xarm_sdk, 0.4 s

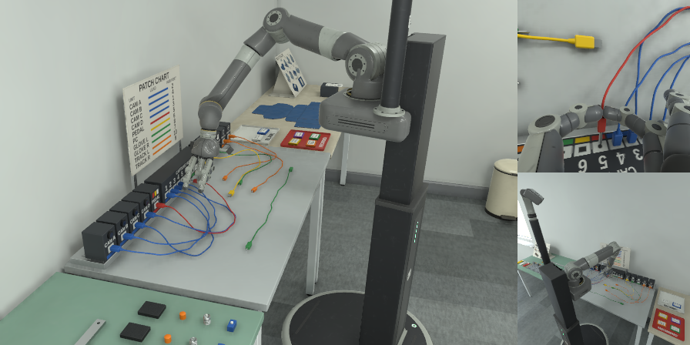R 606 167 51, -1 23 -97, -26 94 22, 0, tips 0 -14 158, 30 107 170, 0 8 160, -30 106 170. Base. Camera -403 1521 820, 45 -80 -40, -87 -50 1
arm.set_servo_cartesian([606.0, 166.7, 50.6, 167.0, 3.0, -165.3])
arm.set_gripper_position(0)
arm.move_thumb(0.0, -13.7, 158.1)
arm.move_index(30.3, 106.6, 170.2)
arm.move_middle(0.0, 8.2, 160.2)
arm.move_ring(-30.3, 106.3, 170.2)
base.move(0.0, 0.0, 0.0)

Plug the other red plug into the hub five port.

arm.set_servo_cartesian([616.1, 165.6, 54.3, 167.3, -0.3, -162.4])
arm.move_thumb(0.0, -10.7, 156.1)
arm.move_index(30.3, 106.0, 169.9)
arm.move_middle(0.0, 4.1, 158.1)
arm.move_ring(-30.3, 106.9, 169.7)
